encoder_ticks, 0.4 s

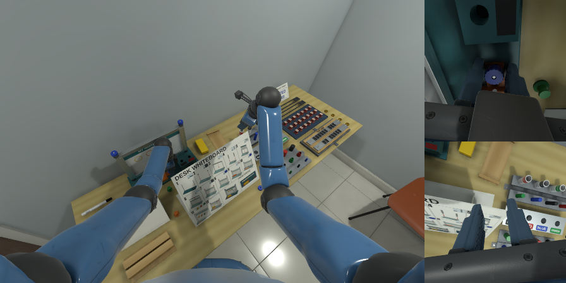R joints -4 33 97 10 -106 128, 658 -136 349, 38 20 -90, 82 -52 24, 33. L joints 1 32 43 0 -76 -70, 604 224 39, 0 0 -100, -93 -36 0, 33. Torso joints 749. Base. Head 0 52. Camera 105 0 918, 62 0 -78, 0 -100 0
2002,2418,3152,2164,845,3509,33,2058,2416,2543,2046,1186,1253,33,749,0,0,2048,2047,2635

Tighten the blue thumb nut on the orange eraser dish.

2002,2418,3153,2164,845,3509,33,2064,2430,2518,2046,1195,1790,33,749,0,0,2048,2048,2636
